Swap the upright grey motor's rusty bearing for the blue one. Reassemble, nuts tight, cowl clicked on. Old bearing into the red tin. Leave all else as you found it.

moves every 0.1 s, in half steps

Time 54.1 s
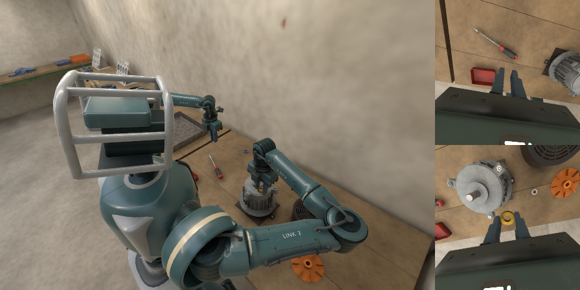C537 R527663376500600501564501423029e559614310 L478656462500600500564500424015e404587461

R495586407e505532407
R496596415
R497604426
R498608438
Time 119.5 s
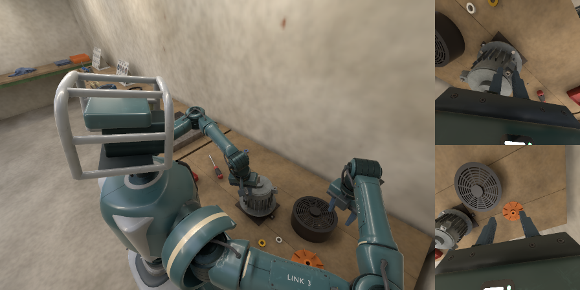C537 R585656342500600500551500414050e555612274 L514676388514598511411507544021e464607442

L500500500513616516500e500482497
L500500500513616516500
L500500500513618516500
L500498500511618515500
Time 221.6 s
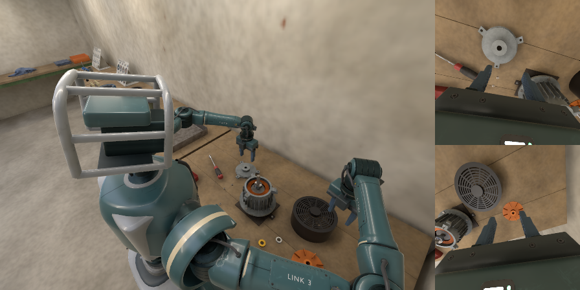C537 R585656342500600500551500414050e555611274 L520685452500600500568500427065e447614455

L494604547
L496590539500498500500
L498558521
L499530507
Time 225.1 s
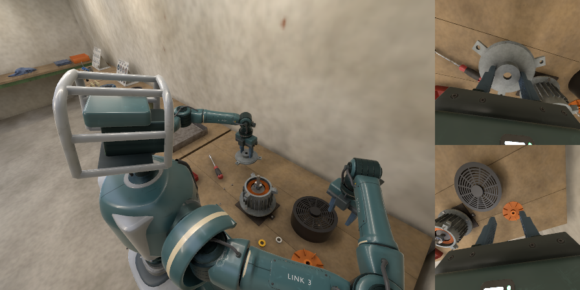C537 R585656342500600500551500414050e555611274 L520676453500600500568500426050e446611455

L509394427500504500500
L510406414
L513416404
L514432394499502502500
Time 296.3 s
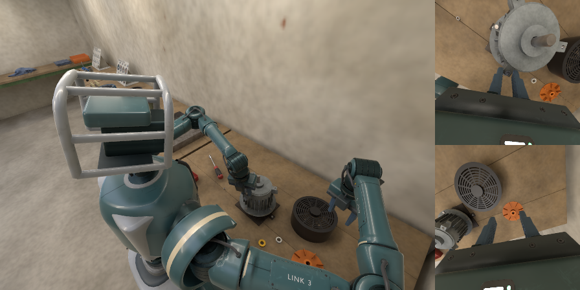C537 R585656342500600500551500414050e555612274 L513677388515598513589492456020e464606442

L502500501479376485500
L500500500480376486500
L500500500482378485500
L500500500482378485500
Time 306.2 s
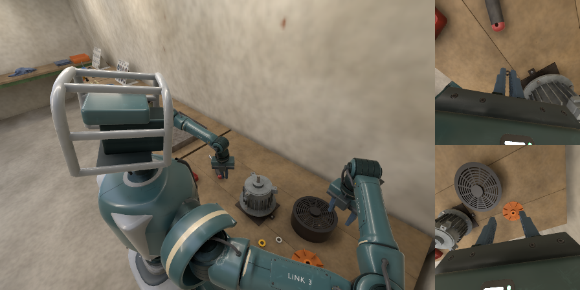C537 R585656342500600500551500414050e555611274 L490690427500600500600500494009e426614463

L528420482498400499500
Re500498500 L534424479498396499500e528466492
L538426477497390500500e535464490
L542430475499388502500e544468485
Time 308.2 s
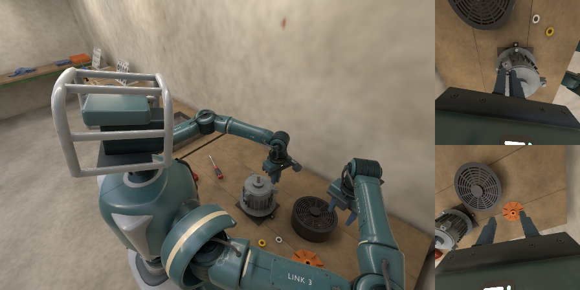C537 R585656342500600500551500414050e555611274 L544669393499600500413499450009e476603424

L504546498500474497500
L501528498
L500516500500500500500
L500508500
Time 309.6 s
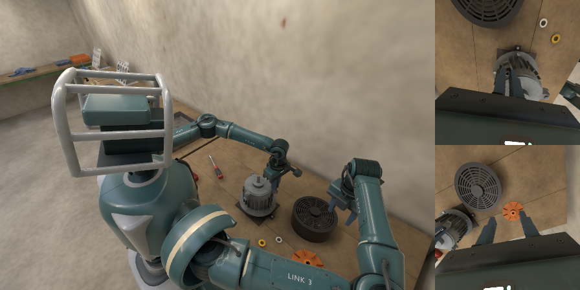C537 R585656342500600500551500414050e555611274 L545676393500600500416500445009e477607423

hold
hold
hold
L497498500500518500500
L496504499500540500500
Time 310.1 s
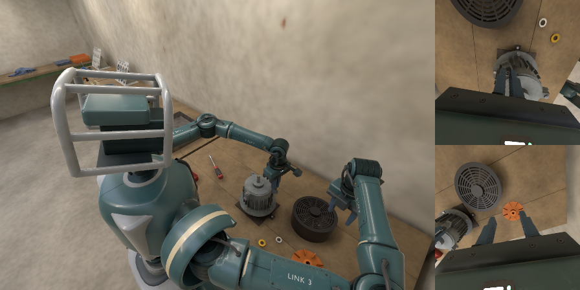C537 R585656342500600500551500414050e555611274 L545676393500600500416500446009e477607423

L498504499500576500500
L497504497501606498500
L500502497501622498500
L500502497502624501500
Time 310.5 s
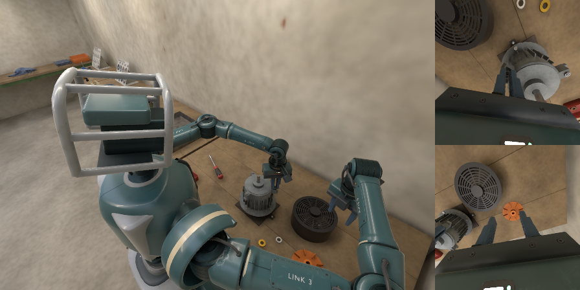C537 R585656342500600500551500414050e555611274 L545676393500600500401500514009e477608424

L501502498502624501500
L500502500500624500500
L500502500498626499500
L498502499501626498500
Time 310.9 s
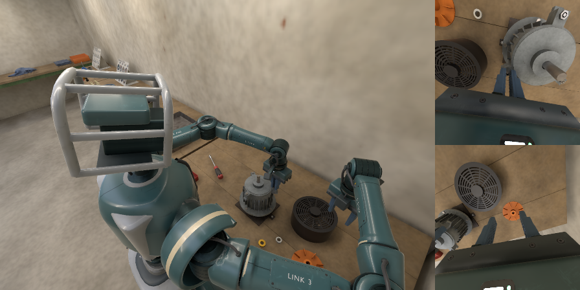C537 R585656342500600500551500414050e555611274 L545676393499600500439500579009e477610424

L498502499501624498500
L498502499500624500500
L500502497500626500500
L500502497500626500500
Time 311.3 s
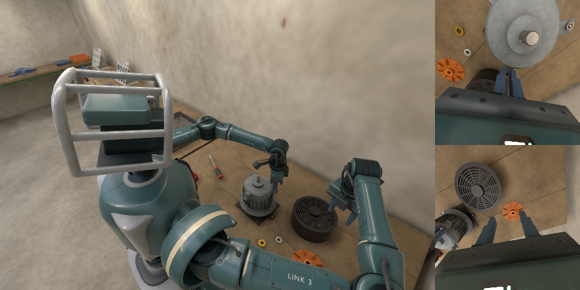C537 R585656342500600500551500414050e555611274 L545676393500600500524500597009e477611424

L500502497500624500500
L500502497500624500500
L500502497500626500500
L500500497500626500500
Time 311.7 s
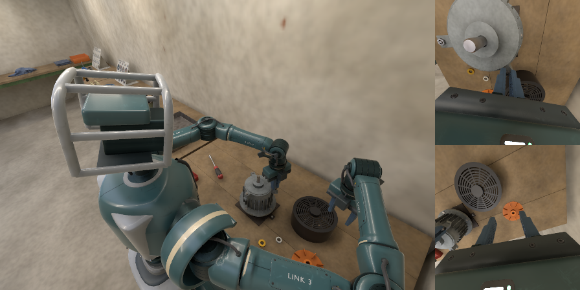C537 R585656342500600500551500414050e555611274 L545676394500600500591500542009e477611424

L500498497500624500500
L500494497500616500500
L500492497500576500500
L500488497
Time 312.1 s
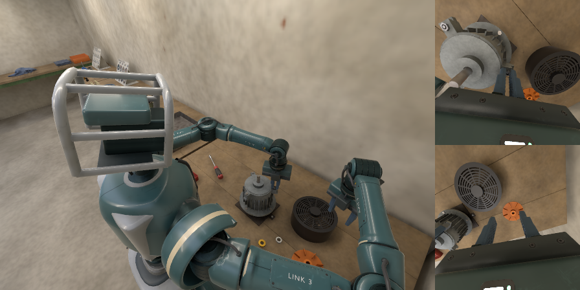C537 R585656342499600500551500414050e555611274 L545677394499600500590501457009e477612424

hold
hold
L498498499500500500500
hold
hold
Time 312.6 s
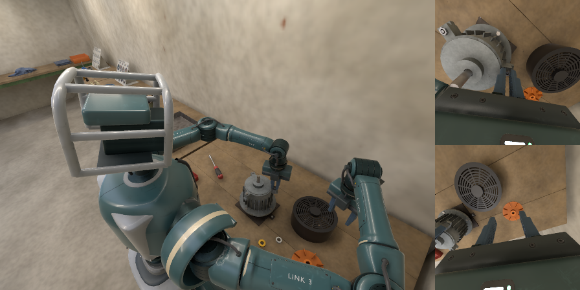C537 R585656342500600500551500414050e555611274 L545677394499600500589501455009e477612424

hold
L500500500500500500500
hold
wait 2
L498494499498462499511
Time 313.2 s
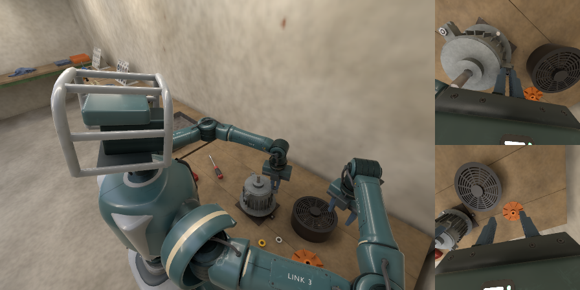C537 R585656342500600500551500414050e555611274 L545677394500600500589501455009e477612424

L498490499500426500500
L498492499500400503500
L500498500503388505500
L500502500505380507500
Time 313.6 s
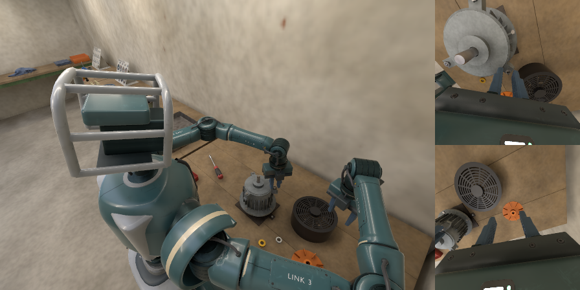C537 R585656342500600500551500414050e555611274 L545675393498600501598502518020e477611423

L500502500506380505500
L500502500506380505500
L500502500509380505500
L498502499512380505500
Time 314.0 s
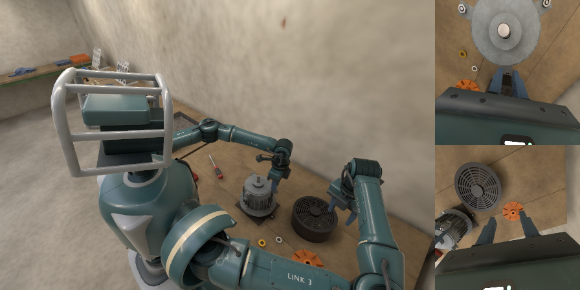C537 R585656342500600500551500414050e555611274 L545676393492600502550502586020e479611419

L500502500513382503500
L500500500514382502500
L500502500516380503500
L500502500516380503500
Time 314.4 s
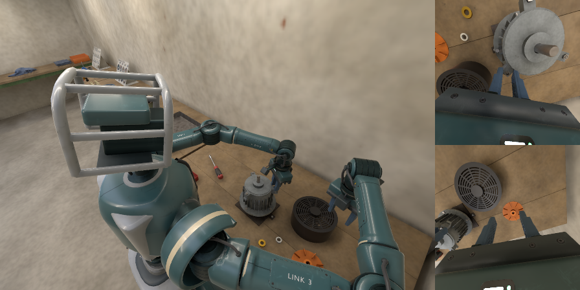C537 R585656342500600500551500414050e555611274 L544676393487599505468491594020e481611415

L500502500519382503500
L500500500520382501500
L500500500521382500500
L500500500523382498500
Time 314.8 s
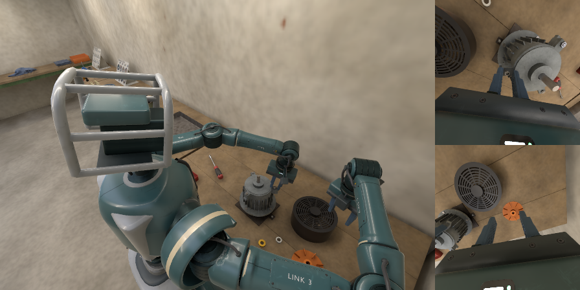C537 R585656342500600500551500414050e555611274 L544676393482598506409481537020e483611410

L500502500522382495500
L500502500522382492500
L500502500521390491500
L500500500512430495500
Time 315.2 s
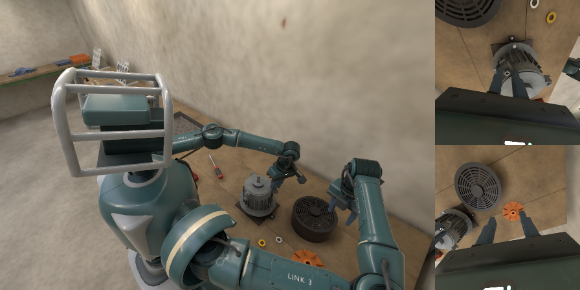C537 R585656342500600500551500414050e555611274 L544676393481598507412486455020e483611409

L500500500504472498500
hold
hold
L500500500499518502489
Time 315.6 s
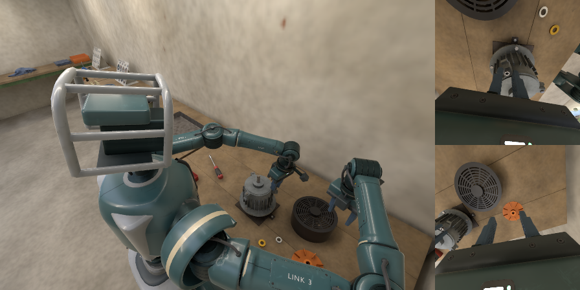C537 R585656342500600500551500414050e555611274 L545676393481598506418488444020e483611409

L500500500495538503500
L498500499488572505500
L498500499481600507500
L498500499478614508497
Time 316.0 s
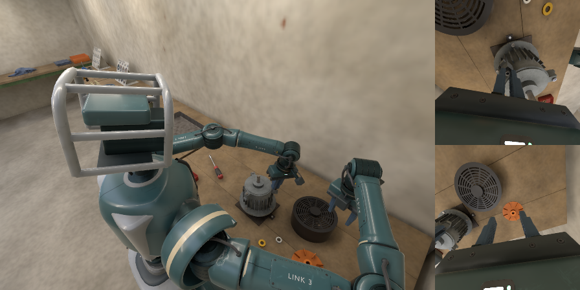C537 R585656342500600500551500414050e555611274 L545676393481598507404483478010e483611409

L498500499478616508500
L498500499478618508500
L498500499479618509500
L498500499479618509500
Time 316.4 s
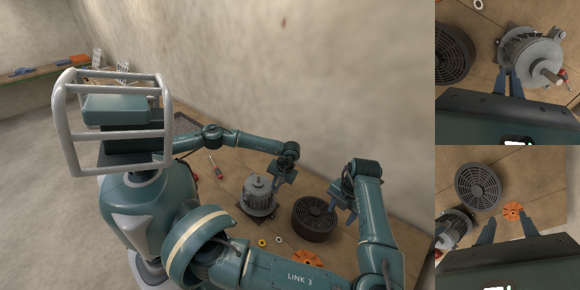C537 R585656342500600500551500414050e555611274 L545676393481598507428482567010e483612409

L498500499479618509500
L498500499478618508500
L498502499478618508500
L498502499478618508500
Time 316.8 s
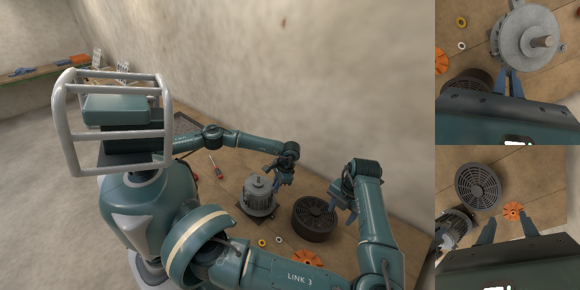C537 R585656342500600500551500414050e555611274 L545676393482598507504494600009e483612410

L498502499479618509500
L498502499479616509500
L498500499478616508500
L498500499477618509500
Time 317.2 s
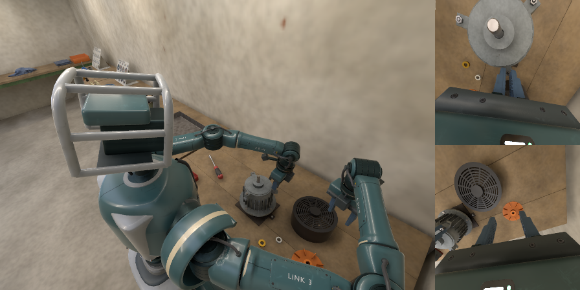C537 R585656342500600500551500414050e555611274 L545676393482598507576509564010e483613410

L498500499477618509500
L498500499479618509500
L498500499478618508500
L498502499478618508500
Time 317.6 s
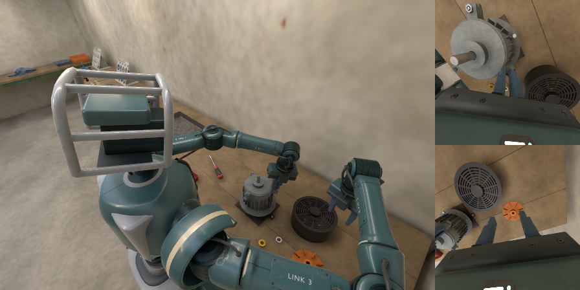C537 R585656342500600500551500414050e555611274 L545676393482598507598519494010e483613410

L498502499479616509500
L498502499479616509500
L498502499478618510500
L498502499477618509500
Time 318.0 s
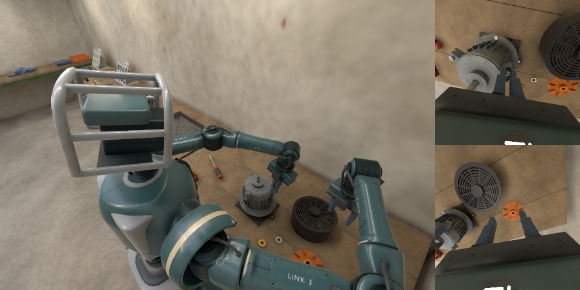C537 R585656342500600500551500414050e555611274 L545676393482598507559516421009e483614410

L498502499481610507500
L498502499488570505500
L498502499495528503500
hold
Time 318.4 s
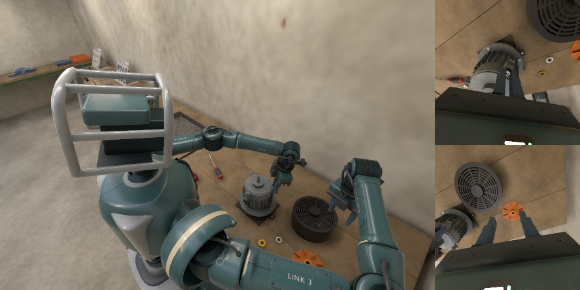C537 R585656342500600500551500414050e555611274 L545676393481598507500507400009e483614410

hold
L498500499507464498511
L498498499512428495500
L498498499518398494500
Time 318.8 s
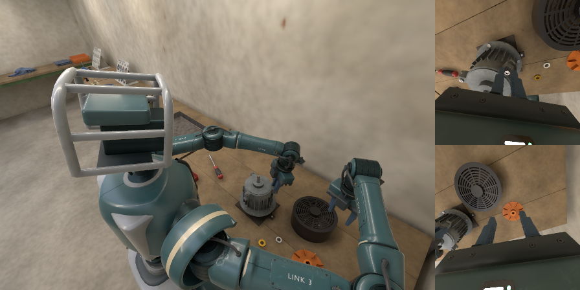C537 R585656342500600500551500414050e555611274 L544676393481598507515510402015e483614410

L502498501519384493500
L502500501522378492500
L500500500522378492500
L500500500522378492500
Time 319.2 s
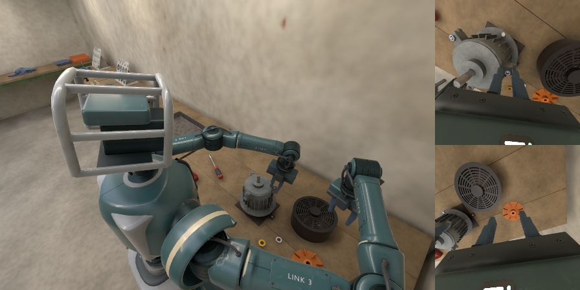C537 R585656342500600500551500414050e555611274 L545676393481598506582519446020e483613410

L500500500523378491500
L500500500523376491500
L500500500522376492500
L500500500522378492500
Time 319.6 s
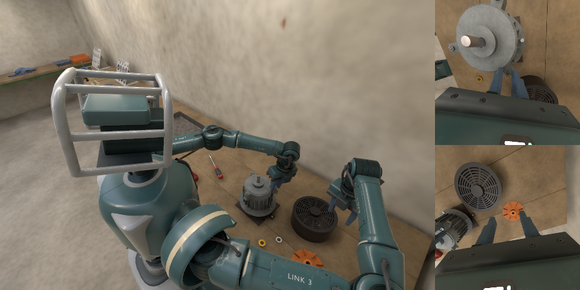C537 R585656342500600500551500414050e555611274 L544676393481598507589514542020e483613410

L500500500522378492500
L500500500522378492500
L500500500522378492500
L500500500522378492500
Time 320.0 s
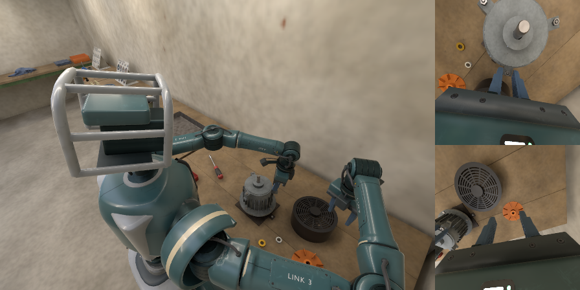C537 R585656342500600500551500414050e555611274 L544676393481598507525498597020e483613409

L500500500523378491500
L500500500523378491500
L500500500522378492500
L500500500522376492500
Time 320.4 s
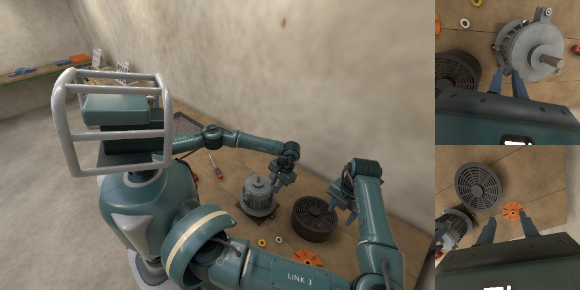C537 R585656342500600500551500414050e555611274 L545676393481598507442483580020e483612409

L500500500522376492500
L500502500522378492500
L500502500522378492500
L500502500522378492500
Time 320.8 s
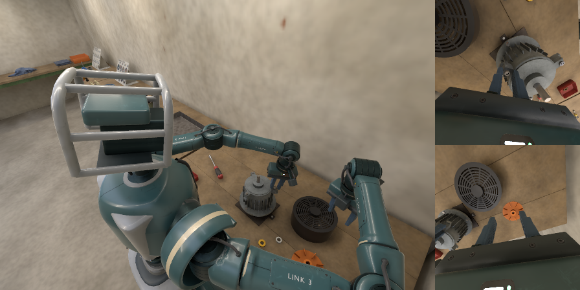C537 R585656342500600500551500414050e555611274 L545676393481598506403480514020e483612409

L500500500522386492500
L500500500514426496500
L498500499504470498500
hold
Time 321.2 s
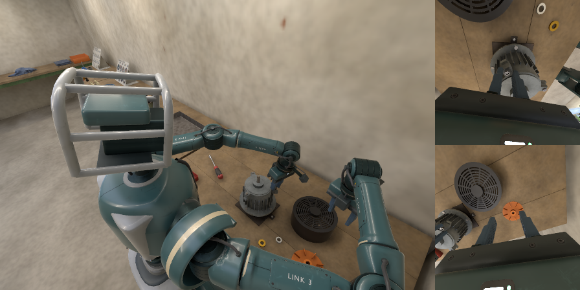C537 R585656342500600500551500414050e555611274 L544676393481598506415487449020e483612409

hold
L502500501493536502488
L502500501488572505500
L500500500482600506500
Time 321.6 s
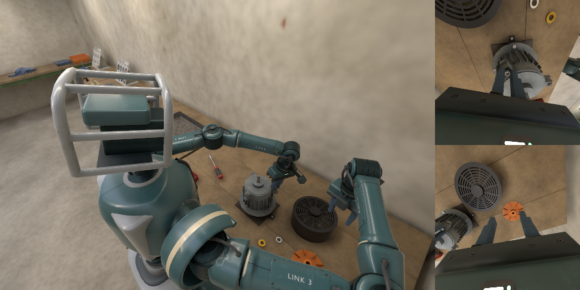C537 R585656342500600500551500414050e555611274 L545676394481598506406484471011e483612409

L498500499481614507500
L498500499478622508500
L498502499478622508500
L498502499478622508500
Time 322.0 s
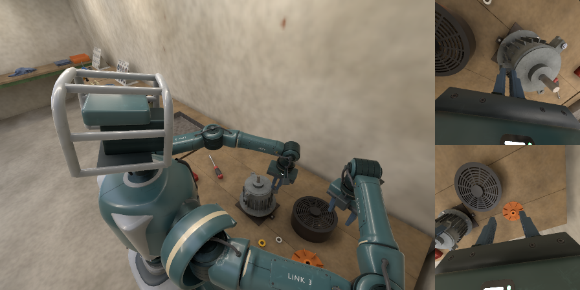C537 R585656342500600500551500414050e555611274 L545676393481598507418481553010e483612410

L498502499478622508500
L498502499477624509500
L498502499477624509500
L498502499478622508500
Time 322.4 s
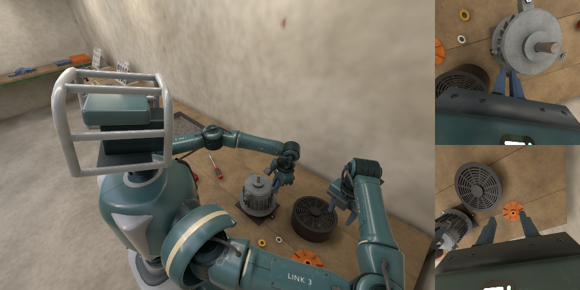C537 R585656342500600500551500414050e555611274 L545676393481598506480490597010e483613410

L498502499478622508500
L498502499478622508500
L498500499478624508500
L500500497477624509500
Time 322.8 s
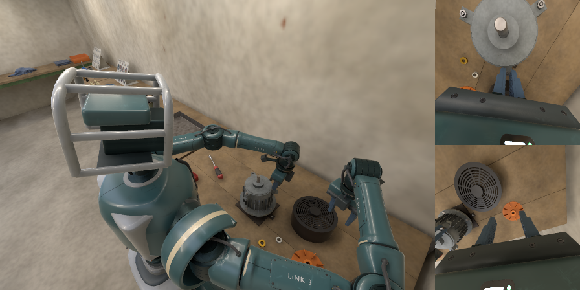C537 R585656342500600500551500414050e555611274 L545677394482598507570508571010e483613410

L500500497477622509500
L500500497477622509500
L498502499478622508500
L498502499478622508500
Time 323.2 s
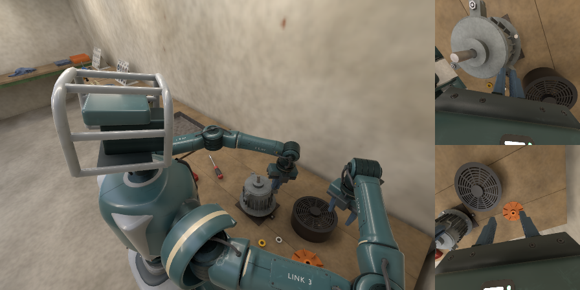C537 R585656342500600500551500414050e555611274 L545677394482598507598519490010e483614410

L498502499477624509500
L498502499478624510500
L498502499478622510500
L498500499477622509500
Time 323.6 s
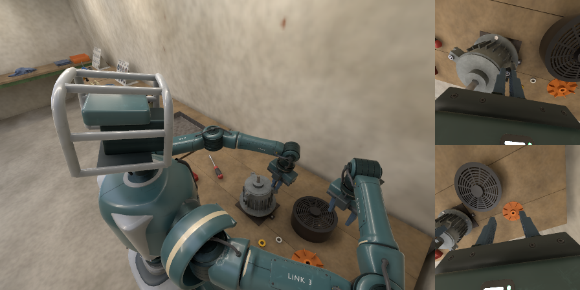C537 R585656342500600500551500414050e555611274 L545677393481598507552516416010e483614409

L498500499478614508500
L498502499486574504500
L498502499496530502500
hold
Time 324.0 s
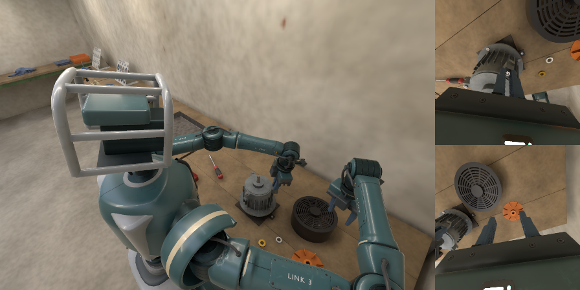C537 R585656342500600500551500414050e555611274 L545677393482598507500507400010e483614410

hold
L498500499506464500510
L498498499511426496500
L498498499518398494500
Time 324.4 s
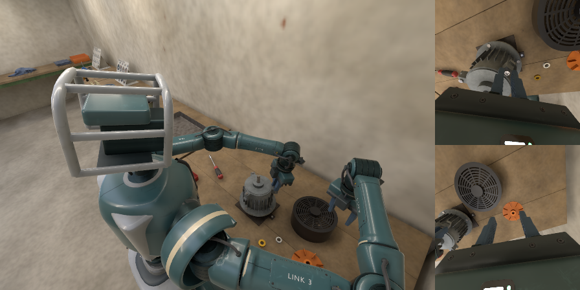C537 R585656342500600500551500414050e555611274 L544677393481598506523511403020e483614410

L502498501522384492500
L502500501522378492500
L500500500522378492500
L499500502522378492500
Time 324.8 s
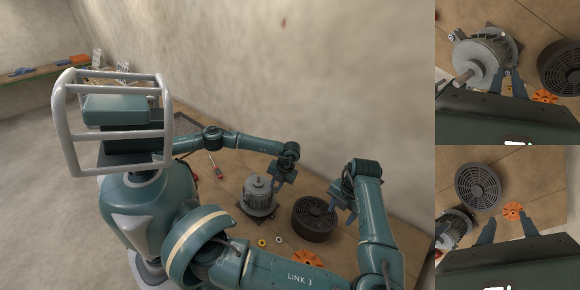C537 R585656342500600500551500414050e555611274 L544677393481598506588520456020e483614409

L500498500523378491500
L502498501523378491500
L500500500522378492500
L500502500521376491500
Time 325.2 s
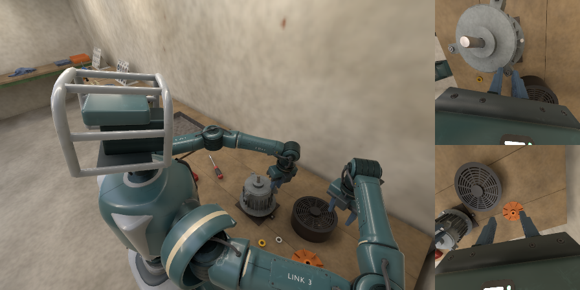C537 R585656342500600500551500414050e555611274 L545676393481598507590514542020e483613409

L500502500522376492500
L500500500522378492500
L500500500522378492500
L500500500523378491500
